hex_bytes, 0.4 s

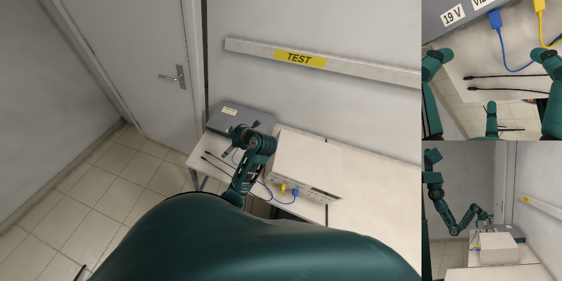R 112 561 362, -13 96 26, 23 28 -93, 125, tips 0 -70 152, 61 35 152, -62 36 153. Base. Head -17 55. Camera 1467, 0 82 57, 100 0 0

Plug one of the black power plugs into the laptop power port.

75781281887979469C59080086180474D79A8058AF7A1801800800800800800
